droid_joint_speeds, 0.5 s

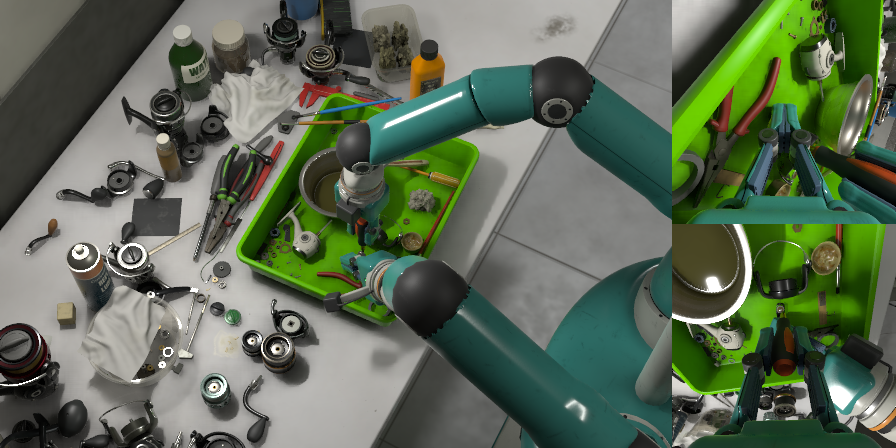R joints -19 55 76 -22 58 -51, 563 -37 102, 0 0 -100, -99 11 0, 21. L joints -15 58 116 10 -38 -131, 572 -12 23, 68 -31 -66, 50 -46 73, 0. Torso joints 491. Camera 132 734 1658, 26 -42 -87, -87 -49 -3

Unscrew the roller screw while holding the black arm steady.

[0.00, 0.01, -0.01, 0.01, 0.00, 2.03, 1.00, 0.00, 0.00, 0.00, 0.00, 0.00, 0.00, 1.00, 0.000]
